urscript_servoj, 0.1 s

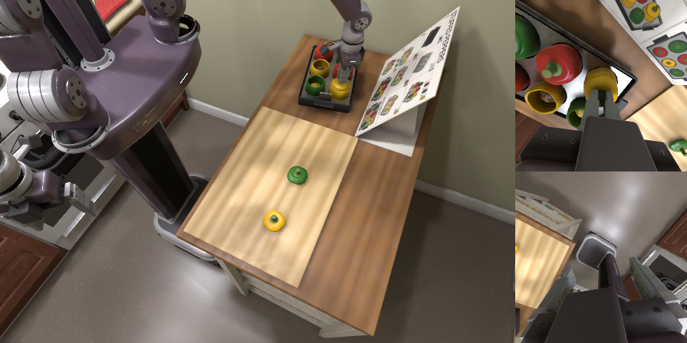R joints 61 -19 32 134 0 33 -13, 158 -360 316, 1 -1 -100, -74 -67 0, 94. L joints 32 69 7 65 0 41 -1, 493 459 105, -1 -1 -100, 52 -85 0, 12. Torso joints 887. Base. Camera 628 -365 846, -27 42 -86, 89 45 -6
servoj([1.0623, -0.3298, 0.5578, 2.3339, 0.0047, 0.5713, -0.2296]) # right
rq_move(0) # right
servoj([0.5594, 1.1995, 0.1169, 1.1261, 0.0050, 0.7079, -0.0166]) # left
rq_move(222) # left
set_torso([0.887])
set_base([0.000, 0.000, 0.0000])

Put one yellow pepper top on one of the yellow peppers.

servoj([0.5585, 1.2141, 0.1206, 1.1168, 0.0050, 0.6935, -0.0158]) # left
rq_move(230) # left
set_base([0.000, 0.000, 0.0001])
